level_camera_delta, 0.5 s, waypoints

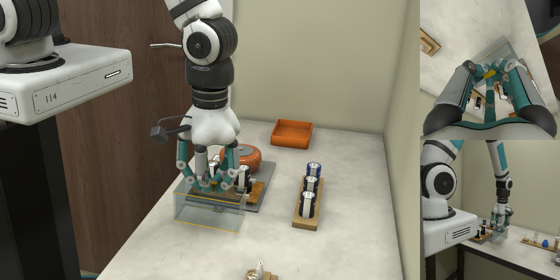R 0 378 654, 0 100 0, 31 0 95, 9, tips 0 -12 146, 16 -5 146, 7 10 146, -7 10 146, -19 -6 146. Base. Camera 473, 0 41 91, 100 0 0

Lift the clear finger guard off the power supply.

R500515501500500500491t500512492i481507488m491484489r509484489l519506488 B500500500
